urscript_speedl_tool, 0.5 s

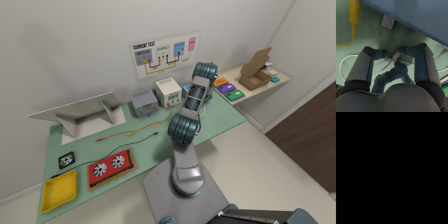R 288 713 678, 1 100 -9, 100 0 8, 26, tips 0 -22 158, 35 0 157, 0 22 157, 24 0 99. Base. Head -28 51. Camera 736, 0 78 62, 100 0 0

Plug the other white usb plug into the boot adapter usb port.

speedl(in_tool([0.000, 0.000, -0.002, 0.00, -0.04, 0.00]), a=5)
rq_move(214)
set_thumb([0.000, 0.000, 0.000])
set_index([0.000, 0.000, 0.000])
set_middle([0.000, 0.000, 0.000])
set_ring([0.000, 0.000, 0.000])
set_base([0.000, 0.000, 0.000])
set_head([0.00, 0.00])
